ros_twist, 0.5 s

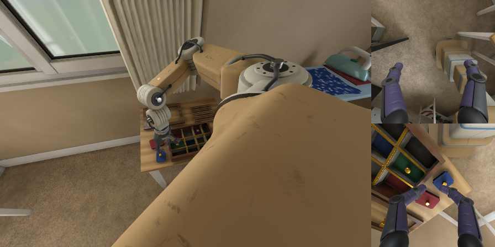R 289 -243 82, 0 5 -100, 5 100 5, 28, tips 0 -23 146, 0 22 146. L 330 291 320, 0 0 -100, 0 -100 0, 126, tips 0 75 146, 0 -74 147. Base. Head -58 54. Camera 57 -62 655, 31 -50 -81, -85 -53 0

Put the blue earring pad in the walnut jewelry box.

right_twist: {linear: {x: 0.027, y: 0.061, z: -0.059}, angular: {x: 0.00, y: -0.01, z: 0.10}}
right_gripper: {position: 0.028}
right_thumb: {thumb_x: 0.000, thumb_y: 0.000, thumb_z: 0.000}
right_index: {index_x: 0.000, index_y: 0.000, index_z: 0.000}
left_twist: {linear: {x: -0.001, y: 0.001, z: 0.000}, angular: {x: 0.00, y: 0.00, z: 0.00}}
left_gripper: {position: 0.126}
left_thumb: {thumb_x: 0.000, thumb_y: 0.000, thumb_z: 0.000}
left_index: {index_x: 0.000, index_y: 0.000, index_z: 0.000}
cmd_vel: {linear: {x: 0.000, y: 0.000}, angular: {z: 0.000}}
head: {pan: 0.00, tilt: 0.00}
